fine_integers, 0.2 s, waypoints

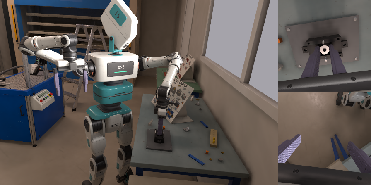R 284 -370 325, 0 0 -100, 0 100 0, 128. L 496 80 62, 0 0 -100, 77 -64 0, 25. Base. Camera 1260 -650 678, -76 56 -33, 57 82 6
28399,-37006,32455,-11,31407,3,12800,49641,7973,6172,-28413,-13324,-58,2463,0,0,0

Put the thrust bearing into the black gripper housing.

28324,-37032,32488,-10,31405,-1,12800,49641,7973,5972,-28411,-13322,-58,37,56,-3,1
